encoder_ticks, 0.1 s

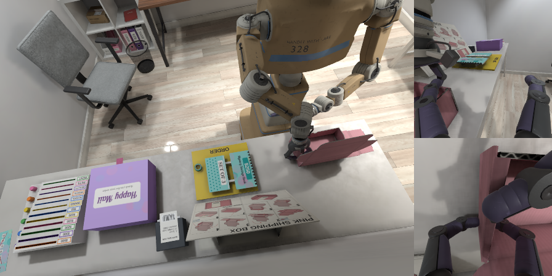R joints 91 13 -112 76 -55 -4 63, 493 -121 815, 23 14 -96, -4 99 14, 8, tips 0 -13 130, 0 11 128. L joints 23 9 -68 87 -4 1 111, 345 -157 870, 35 -93 -6, -94 -35 -4, 126, tips 0 85 140, 0 -85 140. Torso joints 482. Base. Camera 789 -487 1767, -45 -5 -89, 13 98 -12
3079,2193,777,2913,1419,2004,2763,8,0,-13,130,0,11,128,2312,2155,1270,3036,2002,2061,3307,126,0,85,140,0,-85,140,482,0,0,2048

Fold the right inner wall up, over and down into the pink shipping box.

3082,2180,776,2903,1405,2005,2772,0,0,-8,128,0,6,126,2303,2155,1273,3006,1993,2083,3326,126,0,86,140,0,-84,140,482,0,0,2048
